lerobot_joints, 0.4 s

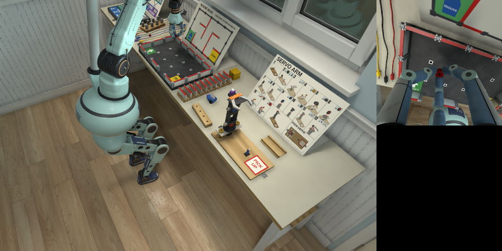R joints -36 27 85 -8 59 137, 430 320 873, 0 1 -100, -12 -99 -1, 13, tips 0 -14 146, 14 7 146, -12 7 146. Torso joints 146. Base. Camera -188 -1098 1734, 30 59 -75, 90 -44 2
{"j1.pos": -36.4, "j2.pos": 26.6, "j3.pos": 85.5, "j4.pos": -7.6, "j5.pos": 58.6, "j6.pos": 136.7, "grip.pos": 9, "thumb_x.pos": 0.0, "thumb_y.pos": -14.1, "thumb_z.pos": 145.8, "index_x.pos": 13.6, "index_y.pos": 7.1, "index_z.pos": 146.0, "middle_x.pos": -12.4, "middle_y.pos": 7.1, "middle_z.pos": 146.1, "t1.pos": 145.6, "forward.pos": 0.0, "left.pos": 0.0, "turn_left.pos": 0.0}

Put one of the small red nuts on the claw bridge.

{"j1.pos": -25.3, "j2.pos": 14.3, "j3.pos": 99.0, "j4.pos": -5.9, "j5.pos": 56.6, "j6.pos": 127.8, "grip.pos": 0, "thumb_x.pos": 0.0, "thumb_y.pos": -10.2, "thumb_z.pos": 144.0, "index_x.pos": 7.7, "index_y.pos": 4.1, "index_z.pos": 143.4, "middle_x.pos": -6.7, "middle_y.pos": 4.3, "middle_z.pos": 143.6, "t1.pos": 145.5, "forward.pos": -0.1, "left.pos": -0.1, "turn_left.pos": 0.0}
